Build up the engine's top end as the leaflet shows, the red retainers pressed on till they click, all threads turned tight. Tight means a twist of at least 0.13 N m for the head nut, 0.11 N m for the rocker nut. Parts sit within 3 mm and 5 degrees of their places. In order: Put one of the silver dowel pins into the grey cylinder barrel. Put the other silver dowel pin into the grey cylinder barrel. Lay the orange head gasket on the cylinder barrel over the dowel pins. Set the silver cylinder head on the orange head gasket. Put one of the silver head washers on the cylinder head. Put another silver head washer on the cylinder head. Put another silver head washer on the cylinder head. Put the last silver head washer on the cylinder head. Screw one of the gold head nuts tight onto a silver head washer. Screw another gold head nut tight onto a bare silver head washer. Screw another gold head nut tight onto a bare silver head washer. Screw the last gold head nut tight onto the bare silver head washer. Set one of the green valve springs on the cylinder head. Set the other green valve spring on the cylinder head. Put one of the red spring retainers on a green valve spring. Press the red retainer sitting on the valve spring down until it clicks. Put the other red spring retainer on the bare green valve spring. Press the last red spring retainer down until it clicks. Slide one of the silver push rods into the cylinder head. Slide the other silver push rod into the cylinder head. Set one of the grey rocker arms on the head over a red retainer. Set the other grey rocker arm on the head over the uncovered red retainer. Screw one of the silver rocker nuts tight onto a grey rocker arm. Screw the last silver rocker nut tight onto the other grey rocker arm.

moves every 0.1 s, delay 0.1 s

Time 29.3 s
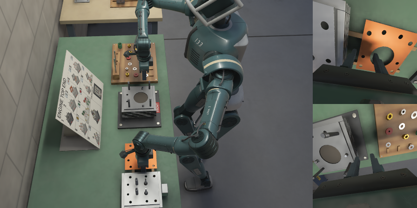C552 R493819556501600498495502600032e496753630 L490846434500600499494501600047e546750406

R508514557e534502550
R509515557e539501548 L500500500500500500494
R508516555501500500500e541500543
R507518553e543501538 L500500500500500500494
R507518548e541500531
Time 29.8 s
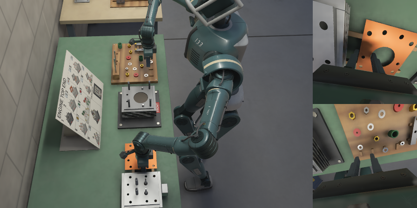C552 R497828586501600499495501600032e518754655 L490846434500600499494501600033e546750406

R507517540 L500500500500500500494
R504515531
R502514521
R502511512
R501505505
